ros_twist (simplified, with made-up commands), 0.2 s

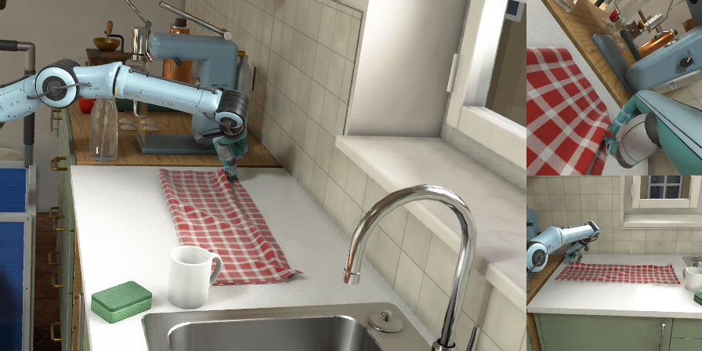R 406 807 17, -3 34 -94, -100 -6 1, 0, tips 20 45 143, 21 66 144, 8 51 83, -12 48 74, -25 47 67. Camera 2249 284 711, -89 30 -34, 28 95 11

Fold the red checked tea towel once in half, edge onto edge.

twist: {linear: {x: -0.011, y: 0.001, z: 0.001}, angular: {x: -0.01, y: 0.00, z: -0.13}}
gripper: {position: 0.003}
thumb: {thumb_x: -0.002, thumb_y: -0.034, thumb_z: 0.015}
index: {index_x: -0.003, index_y: 0.028, index_z: 0.016}
middle: {middle_x: -0.001, middle_y: 0.000, middle_z: -0.013}
ring: {ring_x: 0.000, ring_y: 0.000, ring_z: -0.013}
little: {little_x: -0.003, little_y: 0.004, little_z: -0.010}
